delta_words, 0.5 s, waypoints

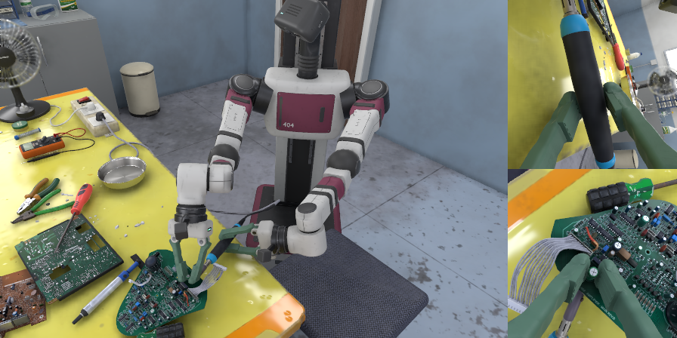R -143 632 505, -4 84 -54, -95 13 28, 8. L -70 661 633, -96 21 18, -19 -97 13, 23. Camera 703, 0 57 82, 100 1 0

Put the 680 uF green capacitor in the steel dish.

R up 2 tipaway 0 close 4 L up 6 tipaway 0 close 23
